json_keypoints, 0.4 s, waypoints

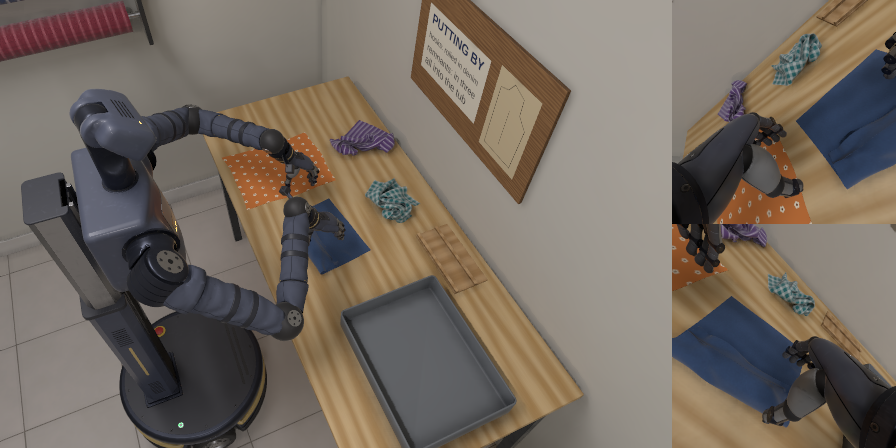R 525 -23 77, -10 -2 -100, 98 17 -10, 85, tips 15 -3 124, 21 96 125, 4 96 125, -12 97 122, -27 95 107. L 535 192 95, -15 -1 -99, -99 -5 15, 70, tips 15 -4 125, 21 -89 125, 4 -89 125, -12 -89 122, -28 -92 108. Base. Camera 181 -938 1414, 24 56 -79, 92 -38 1
{"right": {"points": [536.5, -20.9, 196.2, 473.4, -32.2, 82.0, 576.2, -14.2, 71.6], "thumb": [15.2, -3.5, 124.3], "index": [21.2, 96.5, 125.4], "middle": [3.6, 96.5, 125.3], "ring": [-12.5, 96.9, 122.0], "little": [-26.9, 94.7, 107.0]}, "left": {"points": [552.2, 192.9, 213.8, 490.1, 189.6, 101.8, 579.1, 193.7, 88.5], "thumb": [15.1, -4.2, 124.6], "index": [20.8, -89.3, 125.4], "middle": [4.1, -89.2, 125.2], "ring": [-12.1, -89.3, 121.6], "little": [-27.6, -91.7, 108.2]}, "base": [0.0, 0.0, 0.000]}

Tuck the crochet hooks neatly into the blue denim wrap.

{"right": {"points": [517.6, -7.0, 179.7, 461.4, -15.4, 61.8, 564.7, 0.4, 57.8], "thumb": [15.4, -2.7, 124.3], "index": [21.1, 96.7, 125.3], "middle": [3.7, 96.7, 125.3], "ring": [-12.4, 96.9, 121.8], "little": [-27.6, 97.9, 105.4]}, "left": {"points": [531.5, 203.8, 219.0, 477.0, 200.1, 103.2, 566.2, 205.7, 95.7], "thumb": [15.2, -4.3, 124.6], "index": [20.7, -89.5, 125.4], "middle": [4.2, -89.8, 125.1], "ring": [-12.1, -89.5, 121.6], "little": [-27.4, -91.9, 108.8]}}
